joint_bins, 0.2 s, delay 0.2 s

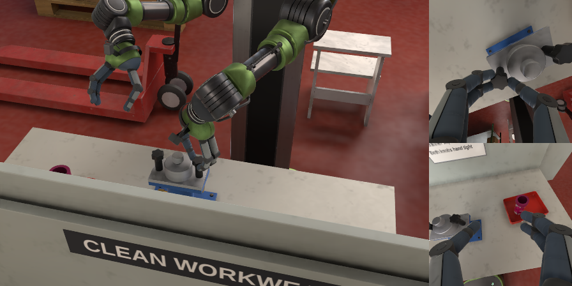R joints 37 -14 122 56 -87 53, 486 -350 1103, 73 -13 -67, -17 -99 0, 69, tips 0 -44 145, 12 42 147, -12 42 147. L joints -28 37 53 39 -95 84, 573 -115 1024, 0 0 -100, -58 -82 0, 20, tips 0 20 144, 12 -18 146, -12 -17 145. Torso joints 817. Base. Camera 1410 73 1835, -74 -13 -66, -17 99 -1

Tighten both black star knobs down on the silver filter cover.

128 128 128 128 128 128 140 128 128 128 128 128 128 128 128 128 129 119 144 133 139 153 10 128 128 128 128 128 128 128 128 128 128 128 128 128
